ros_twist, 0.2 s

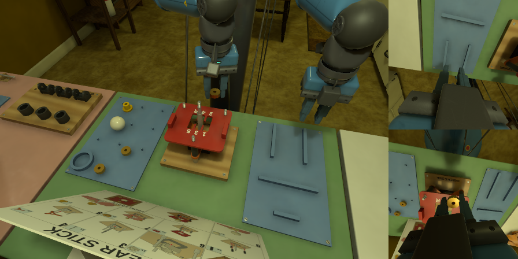R 301 30 167, 0 -1 -100, -33 94 0, 29. L 312 275 147, 0 -1 -100, -1 -100 1, 24. Base. Camera 738 123 558, -59 -22 -77, -28 96 -6

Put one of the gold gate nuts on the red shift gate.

right_twist: {linear: {x: 0.077, y: 0.115, z: -0.026}, angular: {x: -0.03, y: 0.00, z: 0.85}}
right_gripper: {position: 0.020}
left_twist: {linear: {x: -0.002, y: 0.004, z: 0.001}, angular: {x: 0.00, y: 0.00, z: 0.00}}
left_gripper: {position: 0.024}
cmd_vel: {linear: {x: 0.000, y: 0.000}, angular: {z: 0.00}}
